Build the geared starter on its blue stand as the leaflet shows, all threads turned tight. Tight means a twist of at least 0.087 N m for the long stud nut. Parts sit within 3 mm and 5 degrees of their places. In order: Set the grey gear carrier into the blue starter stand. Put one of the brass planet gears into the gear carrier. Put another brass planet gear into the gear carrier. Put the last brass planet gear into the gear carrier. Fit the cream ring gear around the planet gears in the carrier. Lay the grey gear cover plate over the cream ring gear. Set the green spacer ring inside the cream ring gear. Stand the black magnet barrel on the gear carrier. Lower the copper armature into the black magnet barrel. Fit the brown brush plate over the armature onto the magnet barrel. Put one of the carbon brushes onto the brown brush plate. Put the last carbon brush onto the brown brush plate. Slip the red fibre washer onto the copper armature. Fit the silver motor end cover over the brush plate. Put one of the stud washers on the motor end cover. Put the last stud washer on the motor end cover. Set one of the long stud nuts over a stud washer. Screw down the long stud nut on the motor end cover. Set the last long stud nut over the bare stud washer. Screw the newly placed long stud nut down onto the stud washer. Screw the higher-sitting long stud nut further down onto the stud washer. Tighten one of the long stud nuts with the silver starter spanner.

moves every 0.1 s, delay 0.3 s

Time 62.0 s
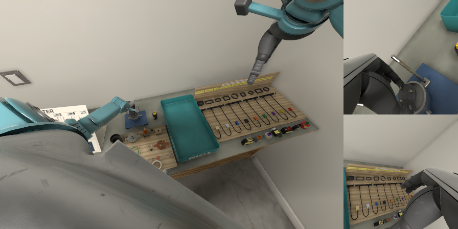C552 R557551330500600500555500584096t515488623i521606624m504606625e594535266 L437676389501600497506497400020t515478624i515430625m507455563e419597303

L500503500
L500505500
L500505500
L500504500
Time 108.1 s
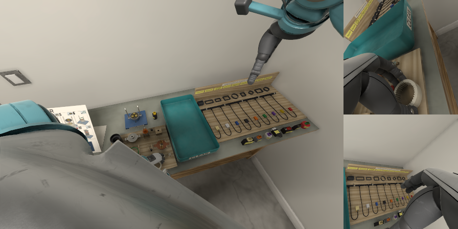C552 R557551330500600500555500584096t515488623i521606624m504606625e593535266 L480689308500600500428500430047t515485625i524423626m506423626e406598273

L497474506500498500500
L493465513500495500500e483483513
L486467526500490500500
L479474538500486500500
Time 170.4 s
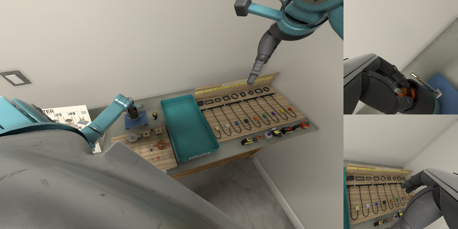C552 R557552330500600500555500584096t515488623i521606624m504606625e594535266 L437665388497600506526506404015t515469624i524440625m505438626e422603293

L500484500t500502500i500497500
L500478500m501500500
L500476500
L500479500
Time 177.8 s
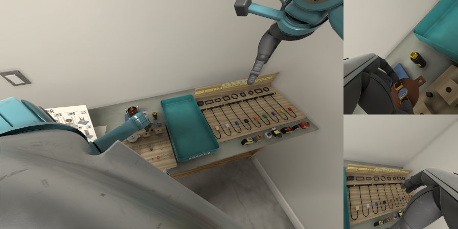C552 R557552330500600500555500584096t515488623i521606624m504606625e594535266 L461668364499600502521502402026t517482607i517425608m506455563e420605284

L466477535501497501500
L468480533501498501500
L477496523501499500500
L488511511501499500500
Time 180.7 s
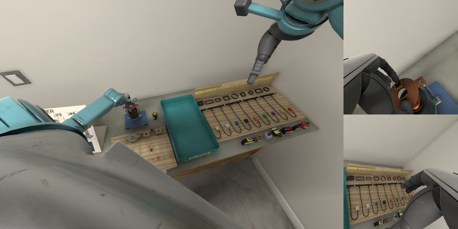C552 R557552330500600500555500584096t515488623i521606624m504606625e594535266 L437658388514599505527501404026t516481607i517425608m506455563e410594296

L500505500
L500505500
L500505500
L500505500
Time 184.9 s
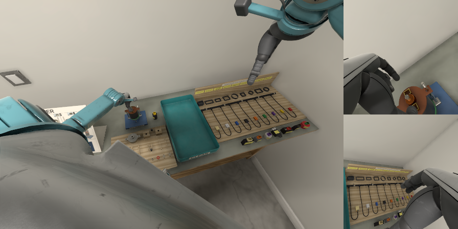C552 R557552330500600500555500584096t515488623i521606624m504606625e594535266 L437657388514599505527501404044t518492618i514409621m506456574e410594296

Li500497499
Lt499500500
Lt499500500
hold
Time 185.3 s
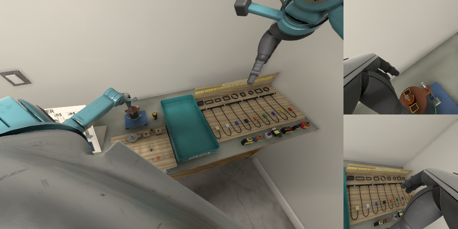C552 R557552330500600500555500584096t515488623i521606624m504606625e594535266 L437657388514599505527501404071t516512623i516395624m506456574e410594296

hold
hold
hold
L502492498500499500500t500490502i500511502
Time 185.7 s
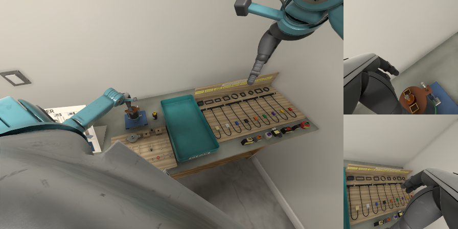C552 R557552330500600500555500584096t515488623i521606624m504606625e594535266 L437657388514599505527501404071t515512623i515395624m506456574e410594296

L505485496500498500500t500485502i500517502
L511489491500496499500t500485501i500517501
L517498486500494498500t500489500i500513500
L520504484501493498500t500491500i500512500
L521506484501493498500t500489500i500513500
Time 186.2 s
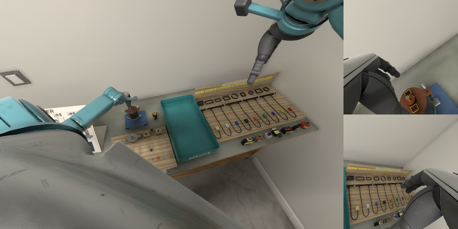C552 R557552330500600500555500584096t515488623i521606624m504606625e594535266 L438654388514599505528501404059t515505625i515404625m506456574e409594295

L521506484501493498500t500488500i500512500
L521506483500493498500t500490500i500512500
L521506483500493499500t500491500i500510500
L521506484501493499500t500491500i500505500e515510489
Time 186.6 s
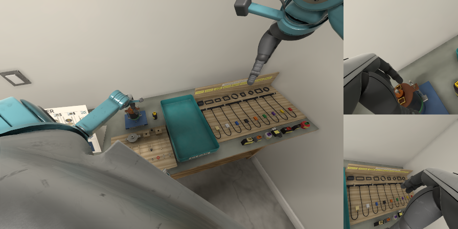C552 R557552330500600500555500584096t515488623i521606624m504606625e594535266 L446654382516598507537501407037t515491625i515421625m506456574e413599290

L521506484501493498500t500490500i500504500
L520508484501493498500t500498499i500505499
L520510485500494498500t500499500i500502500
L519513486500494499500t500498500
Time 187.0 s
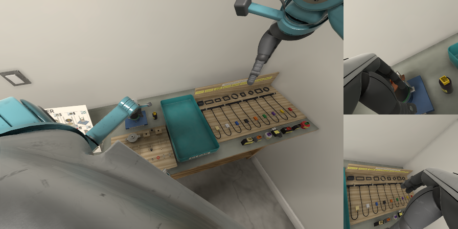C552 R557552330500600500555500584096t515488623i521606624m504606625e594535266 L455656375518598510547501412019t515479625i516433625m507456574e420605285

L515518488500495499500t500493499i500503499m500500499
L511522490501496499500t500498500i499499500m499500500
L507524494t500498500
L504525496500499500500m500500501
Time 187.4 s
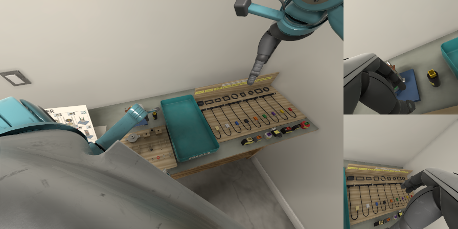C552 R557552330500600500555500584096t515488623i521606624m504606625e594535266 L463661369519597512555500416014t515475625i516436625m507456574e428609280

L502524499i500499500
L501523500
L500521500
L500518499
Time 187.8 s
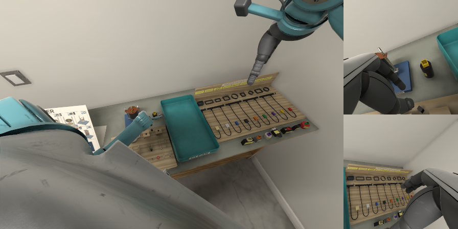C552 R557552330500600500555500584096t515488623i521606624m504606625e594535266 L466670366519597514558500419010t515471624i515435625m506456574e433611277

L500510500
L500504500
hold
hold
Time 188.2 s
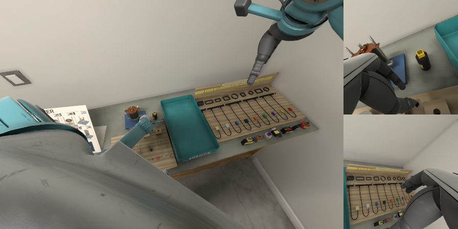C552 R557552330500600500555500584096t515488623i521606624m504606625e594535266 L467679365519597514558500419010t515471625i515435625m506456575e436611278

hold
L500507500500501500500e498500504
L501515500500502500500
L501519500
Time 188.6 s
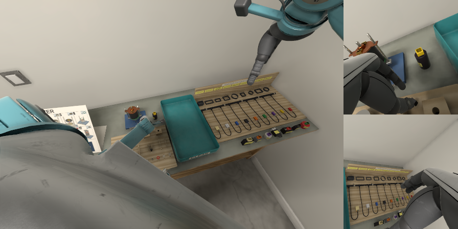C552 R557552330500600500555500584096t515488623i521606624m504606625e594535266 L467680365519597514558500419010t515471625i515435625m506456575e436611278

L501518500500501500500
L501514500
L500509500
hold
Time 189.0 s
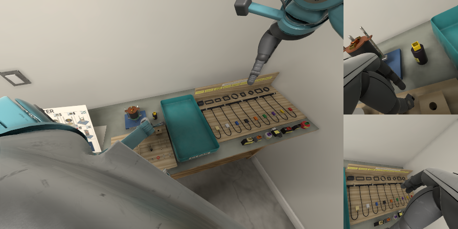C552 R557552330500600500555500584096t515488623i521606624m504606625e594535266 L467686365519597513557500418010t515471625i515435625m506456575e437611279

L500501500
hold
hold
Lt500494500i500504500
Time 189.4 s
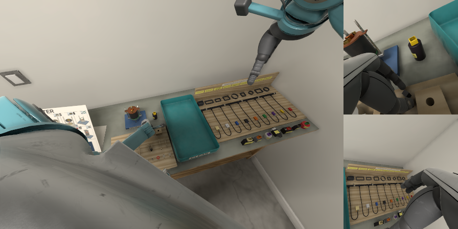C552 R557552330500600500555500584096t515488623i521606624m504606625e594535266 L467689365519597513556500417010t515471625i515435625m506456575e439611281

hold
Li500504500
Lt500495500i501504500
Lt500499500i500501500
Lt501494498i501506498m500500499
Lt501488496i501511496m500500497
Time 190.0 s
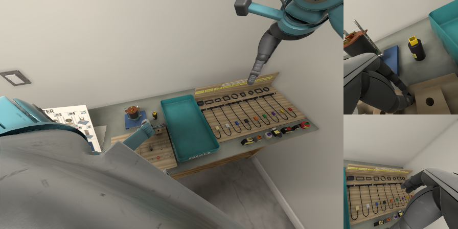C552 R557552330500600500555500584096t515488623i521606624m504606625e594535266 L467689365519597513556500417003t515466625i515438625m506456575e439611281

Lt501485494i502514495
Lm500500497
Lt502486495i502513495m500500497
Li502514495m500500497
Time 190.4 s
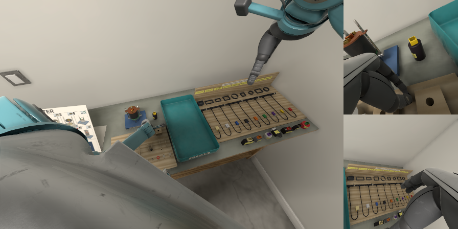C552 R557552330500600500555500584096t515488623i521606624m504606625e594535266 L467689365519597513556500417000t515463624i516441625m506456573e439611281

Lt503487496m500500497
Lm500500497
hold
L499496501m500500497
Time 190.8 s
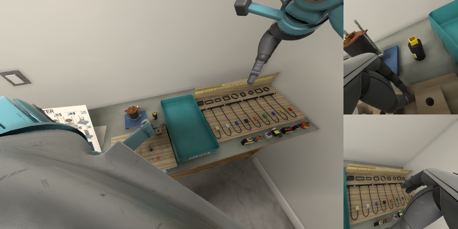C552 R557552330500600500555500584096t515488623i521606624m504606625e594535266 L467689365519597513556500417000t514463623i516441625m507456569e439611281

L497491501500498500500
L492485504500492500500t503486495m500500497
L488481507500487500500
L485477510500484501500
